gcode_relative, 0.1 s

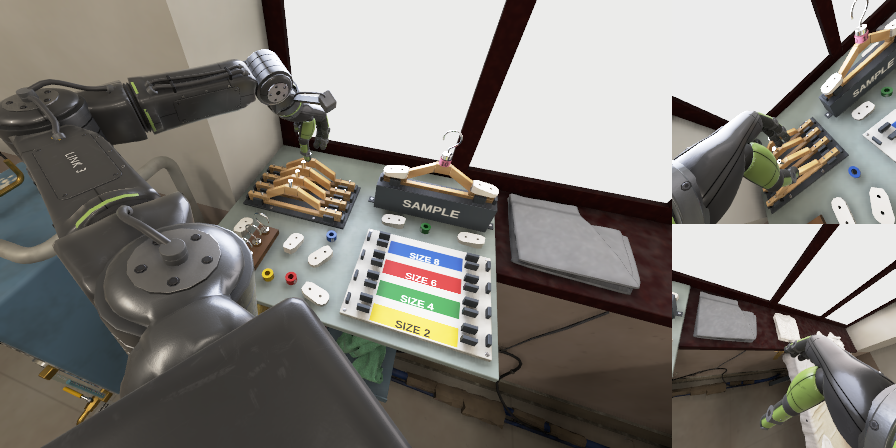R 579 -113 399, 0 0 -100, 100 0 0, 96, tips 15 -12 123, 21 106 124, 4 106 125, -13 107 122, -28 104 102. L 375 577 241, 0 0 -100, -89 -46 0, 41, tips 15 -19 124, 23 -75 125, 6 -74 125, -10 -40 66, -21 -39 60. Base. Head 54 48. Camera 69 67 639, 39 54 -74, 81 -59 0

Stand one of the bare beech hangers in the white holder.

T2 G91 G1 X-7.0 Y18.4 Z-18.0 A0.0 B0.4 C1.5 S41.2
